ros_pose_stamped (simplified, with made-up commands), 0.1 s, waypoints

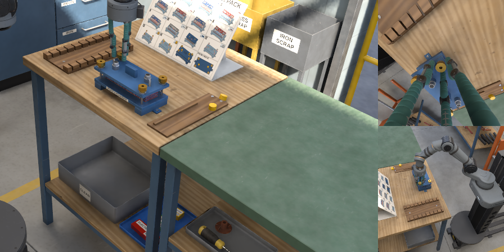R 540 -244 961, 0 -1 -100, 99 17 0, 35. Base. Camera -559 -1476 1812, 64 52 -57, 68 -73 10
pose: {position: {x: 0.5395, y: -0.2442, z: 0.9612}, orientation: {x: 0.646, y: 0.764, z: -0.003, w: 0.003}}
gripper: {position: 0.0353}
base: {forward: 0.0000, left: 0.0000, turn_left: 0.000}

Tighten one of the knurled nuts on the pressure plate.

pose: {position: {x: 0.5391, y: -0.2448, z: 0.9619}, orientation: {x: 0.340, y: 0.940, z: -0.003, w: 0.001}}
gripper: {position: 0.0363}
